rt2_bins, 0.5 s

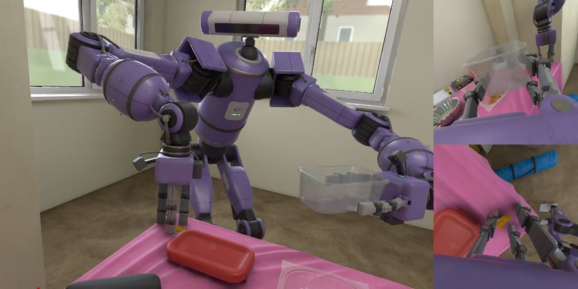R 506 -339 21, 1 -2 -100, -96 28 -1, 32. L 721 -42 149, 0 -100 0, -100 0 -8, 74. Camera 1087 -468 356, -91 35 -23, 34 94 8

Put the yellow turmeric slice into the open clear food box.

0 128 128 128 127 129 128 219 128 128 128 128 128 128 131
